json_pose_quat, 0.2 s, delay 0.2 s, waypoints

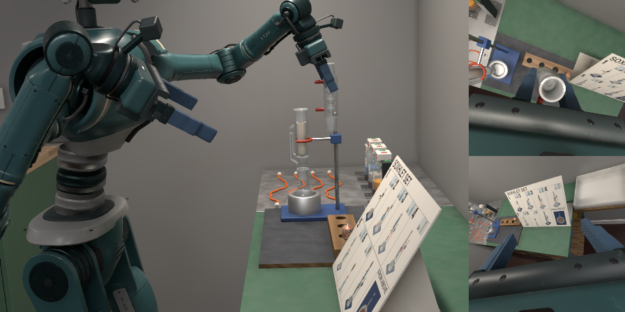R 339 -400 447, 70 48 -53, 40 -88 -27, 110. L 526 317 408, 38 8 -92, 21 -98 1, 35. Base. Camera 546 -1320 580, -16 97 -20, 99 15 -6
{"right": {"position": [0.339, -0.400, 0.447], "rotation": [0.217, -0.866, -0.123, -0.432], "gripper": 0.110}, "left": {"position": [0.526, 0.317, 0.408], "rotation": [0.019, -0.974, -0.106, -0.199], "gripper": 0.035}, "base": [0.000, 0.000, 0.000]}

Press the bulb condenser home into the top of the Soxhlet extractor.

{"right": {"position": [0.339, -0.401, 0.447]}, "left": {"position": [0.488, 0.401, 0.453], "rotation": [0.019, -0.974, -0.106, -0.200], "gripper": 0.000}}
